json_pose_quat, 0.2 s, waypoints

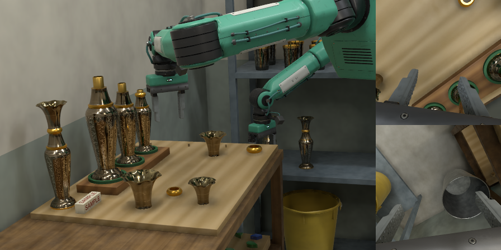R 561 -126 746, 0 0 -100, 0 100 0, 110. L 479 431 1018, 0 1 -100, 47 88 1, 62. Base. Camera -692 1599 1394, 67 -71 -24, -74 -67 -6
{"right": {"position": [0.561, -0.126, 0.746], "rotation": [0.001, -0.002, 1.000, 0.001], "gripper": 0.110}, "left": {"position": [0.479, 0.431, 1.018], "rotation": [0.000, 0.243, 0.970, 0.003], "gripper": 0.062}, "base": [0.000, 0.000, 0.000]}

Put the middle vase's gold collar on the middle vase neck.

{"right": {"position": [0.561, -0.127, 0.746]}, "left": {"position": [0.443, 0.457, 0.993], "rotation": [-0.003, 0.318, 0.948, -0.001]}}
